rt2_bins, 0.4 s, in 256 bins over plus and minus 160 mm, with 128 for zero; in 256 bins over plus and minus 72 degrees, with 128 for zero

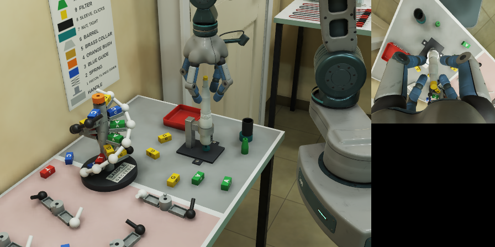R 334 -288 194, 0 0 -100, 74 68 0, 50, tips 0 -34 157, 34 0 157, 0 34 157, -34 0 157. Base. Camera 563 723 727, -14 -84 -52, -98 19 -3

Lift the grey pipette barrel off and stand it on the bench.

0 128 128 112 128 128 128 175 128 128 128 128 128 128 128 128 128 128 128 128 128 128 128
